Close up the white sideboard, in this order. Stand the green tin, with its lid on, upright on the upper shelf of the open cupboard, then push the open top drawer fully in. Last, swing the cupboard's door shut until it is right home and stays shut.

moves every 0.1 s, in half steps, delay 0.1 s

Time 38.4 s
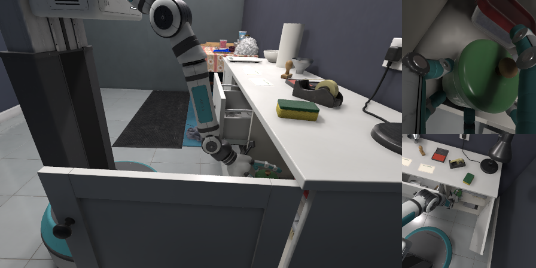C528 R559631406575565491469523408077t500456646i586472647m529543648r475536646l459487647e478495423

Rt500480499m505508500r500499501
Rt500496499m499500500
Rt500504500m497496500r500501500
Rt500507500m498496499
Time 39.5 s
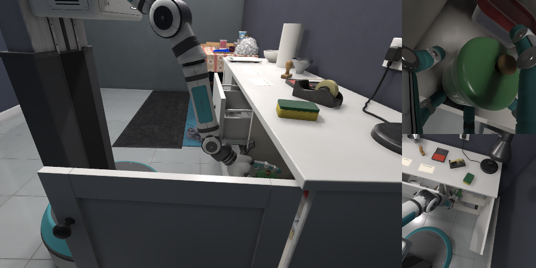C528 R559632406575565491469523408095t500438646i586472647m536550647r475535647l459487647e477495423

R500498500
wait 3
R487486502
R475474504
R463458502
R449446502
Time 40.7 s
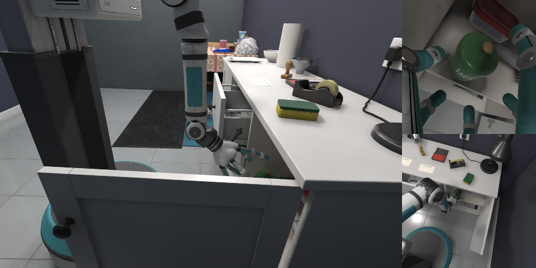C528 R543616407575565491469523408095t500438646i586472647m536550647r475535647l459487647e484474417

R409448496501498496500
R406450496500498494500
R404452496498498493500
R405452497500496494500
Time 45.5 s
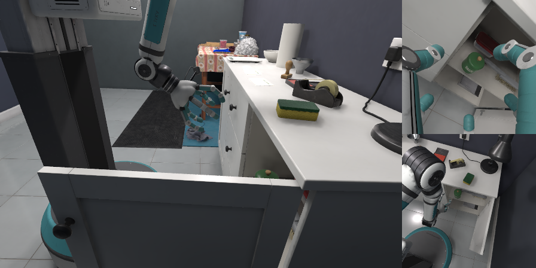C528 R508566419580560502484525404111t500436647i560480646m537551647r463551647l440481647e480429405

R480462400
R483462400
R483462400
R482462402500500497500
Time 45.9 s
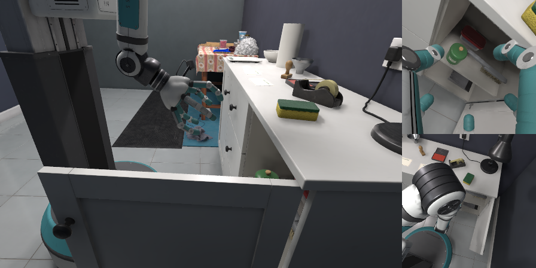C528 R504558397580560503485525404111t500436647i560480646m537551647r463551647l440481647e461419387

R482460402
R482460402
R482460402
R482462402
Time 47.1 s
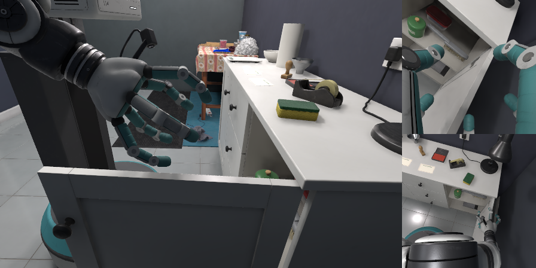C528 R491537329581558507491525404111t500436647i560480646m537551647r463551647l440481647e427411372

R473494399499492501500
R473506402499492501500
R473530408499494501500
R474556425499496501500
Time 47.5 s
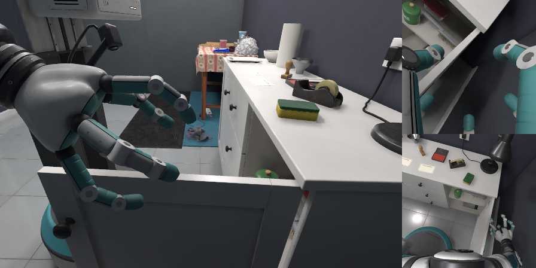C528 R485537306580559512496525403111t500436647i560480646m537551647r463551647l440481647e422424366

R481580456499496501500
R486596482
R492602500
R493596510
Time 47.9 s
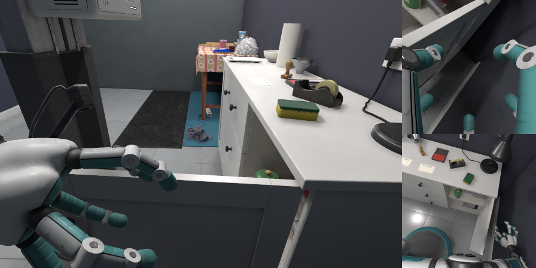C528 R480554295578560516500525403111t500436647i560480646m537551647r463551647l440481647e419448361

R497584519
R497560527
R496532543500502500500
R496512561500504500500
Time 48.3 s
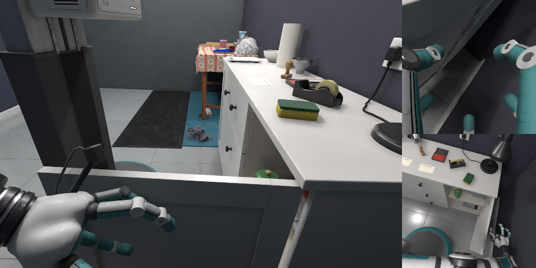C528 R479572299579560515499525403111t500436647i560480646m537551647r463551647l440481647e419464362

R491502578499508499500
R491502595499508499500t500499499
R496500602500510500500
R503502606501510499500
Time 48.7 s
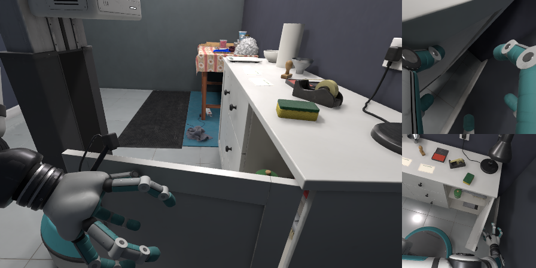C528 R478574315580559511495525403110t500438647i560480646m537551647r463551647l440481647e419450361

R509504606501508499500
R516502601501508499500t500498500
R525500597500508500500
R530502592500508500500
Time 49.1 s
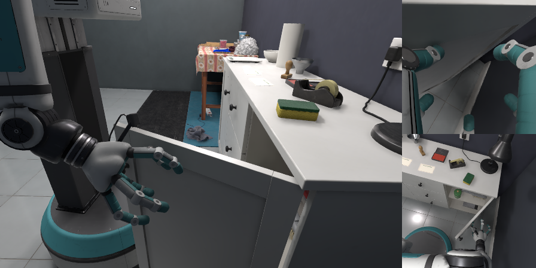C528 R480575337581559505487525404111t500437646i560480646m537551647r463551647l440481647e423441362

R534502588500508497500
R536502582500508497500
R542502576501508499500
R546500572501506499500
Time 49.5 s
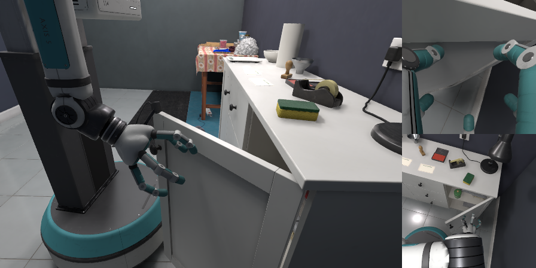C528 R487576356581558499481525405111t500436646i560480646m537551647r463551647l440481647e433438365

R547500567500506497500
R547502562499506499500
R546502556499506499500
R548500552500506497500
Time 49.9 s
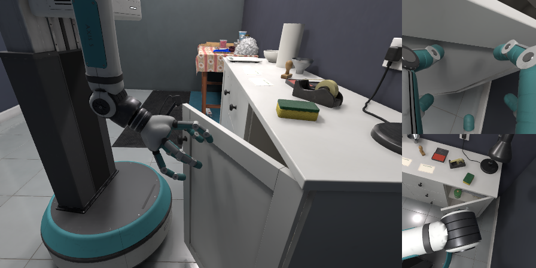C528 R498577371582558495476525406111t500436646i560480646m537551647r463551647l440481647e448439372

R549500547501506499500
R547500543500506500500
R546500539499504499500
R544500535500504497500
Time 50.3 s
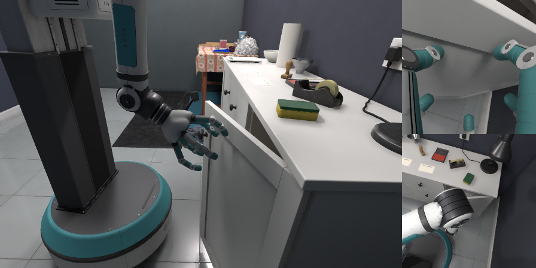C528 R509577381582557491472525407111t500436646i560480646m537551647r463551647l440481647e462440381

R542498531501504499500
R539498528500504500500
R537500525499504499500
R532500521499504499500
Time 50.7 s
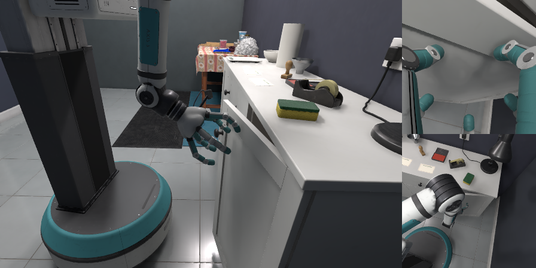C528 R519577388582557489470526408111t500436646i560481646m537551647r463551647l440481647e472440391

R530498517
R529498516500502500500
R526500513500504500500
R525498512
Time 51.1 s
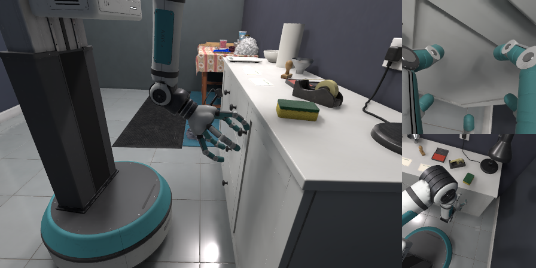C528 R526578392582556487468525409111t500436646i560481646m537551647r463551647l440481647e477441398

R523498510
R522498509
R519500509501502499500
R516498506
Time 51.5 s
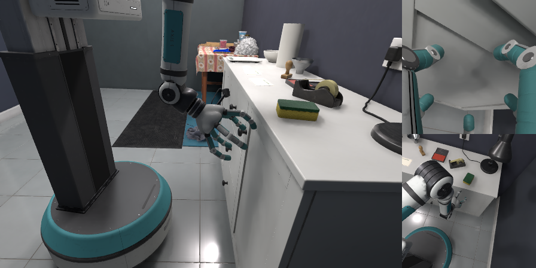C528 R531578394582556486466525409111t500436646i560481646m537551647r463551647l440481647e481441403

hold
Ri502498501
Ri503497501
R503500500i504496501
R500498500
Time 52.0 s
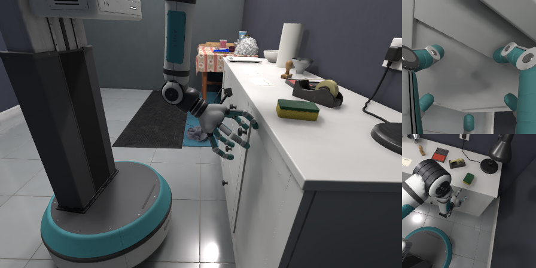C528 R533578395582555485466526410111t500436646i558483646m537551647r463551647l440481647e481441404

R490494499i505495501
R476488500
R459482500
R446476500499500501500i500501500
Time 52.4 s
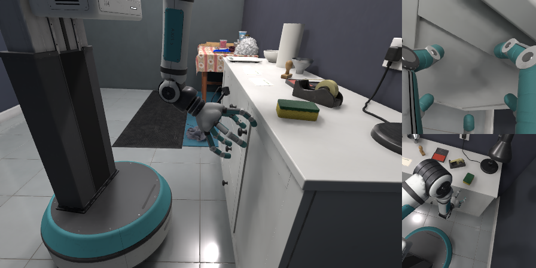C528 R530576395582556485466526410111t500436646i562479647m537551647r463551647l440481647e481440403

R433474499500500503500i498502500
R432472500
R436476501
R450478501
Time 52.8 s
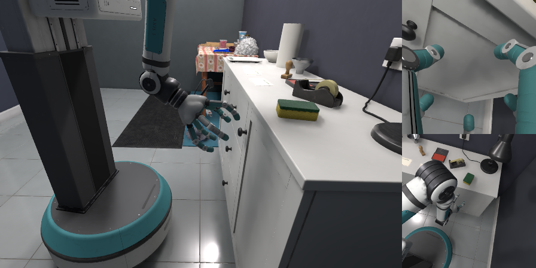C528 R516571395581557485465526410111t500436646i561480647m537551647r463551647l440481647e476435397

R465484500
R477490501499500501500
R487494499
hold
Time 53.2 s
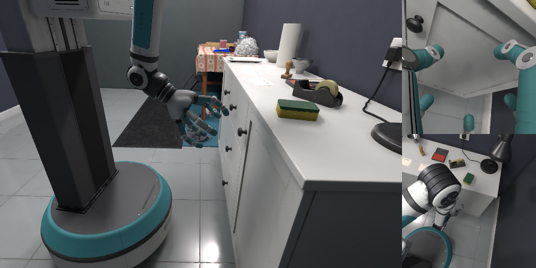C528 R509568395581557485465525410111t500436646i561480647m537551647r463551647l440481647e472432393

R499500501
hold
hold
hold
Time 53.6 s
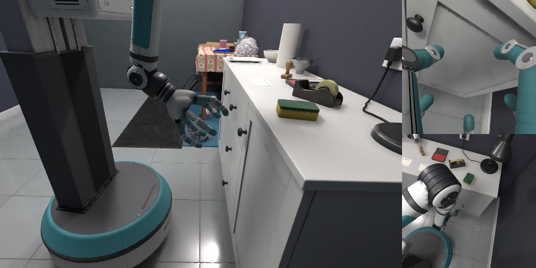C528 R509568395581557485465525410111t500436646i561480647m537551647r463551647l440481647e472432393

hold
hold
hold
hold
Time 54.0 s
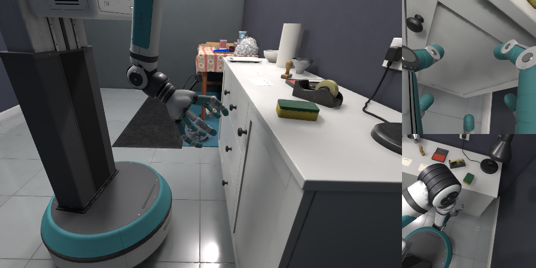C528 R509568395581557485465525410111t500436646i561480647m537551647r463551647l440481647e472432393

hold
hold
hold
hold
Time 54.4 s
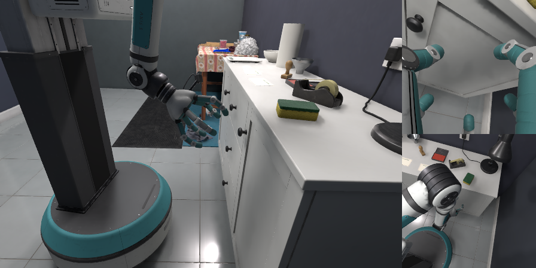C528 R509568395581557485465525410111t500436646i561480647m537551647r463551647l440481647e472432393

done
